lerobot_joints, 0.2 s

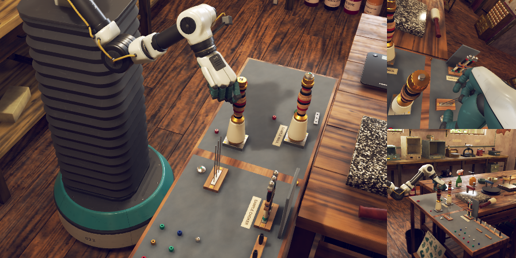R joints 35 8 94 -9 -97 27, 562 -325 1074, 0 5 -100, 84 -54 -3, 21, tips 17 22 106, 17 72 108, 6 43 74, -10 40 66, -22 39 60. Torso joints 451. Base. Camera 778 -1330 1895, -21 71 -67, 96 29 1
{"j1.pos": 34.9, "j2.pos": 8.0, "j3.pos": 94.1, "j4.pos": -8.9, "j5.pos": -97.1, "j6.pos": 27.0, "grip.pos": 22, "thumb_x.pos": 16.9, "thumb_y.pos": 21.6, "thumb_z.pos": 106.2, "index_x.pos": 16.6, "index_y.pos": 71.8, "index_z.pos": 107.6, "middle_x.pos": 5.9, "middle_y.pos": 43.4, "middle_z.pos": 74.2, "ring_x.pos": -9.8, "ring_y.pos": 40.2, "ring_z.pos": 66.2, "little_x.pos": -21.5, "little_y.pos": 39.1, "little_z.pos": 59.9, "t1.pos": 450.7, "forward.pos": 0.0, "left.pos": 0.0, "turn_left.pos": 0.0}

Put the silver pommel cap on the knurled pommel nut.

{"j1.pos": 31.4, "j2.pos": 8.3, "j3.pos": 90.0, "j4.pos": -17.9, "j5.pos": -96.0, "j6.pos": 43.6, "grip.pos": 22, "thumb_x.pos": 17.0, "thumb_y.pos": 21.6, "thumb_z.pos": 106.3, "index_x.pos": 16.3, "index_y.pos": 71.7, "index_z.pos": 107.6, "middle_x.pos": 6.0, "middle_y.pos": 43.4, "middle_z.pos": 74.3, "ring_x.pos": -9.9, "ring_y.pos": 40.2, "ring_z.pos": 66.4, "little_x.pos": -20.8, "little_y.pos": 39.2, "little_z.pos": 59.2, "t1.pos": 450.7, "forward.pos": -0.2, "left.pos": 0.0, "turn_left.pos": 0.0}
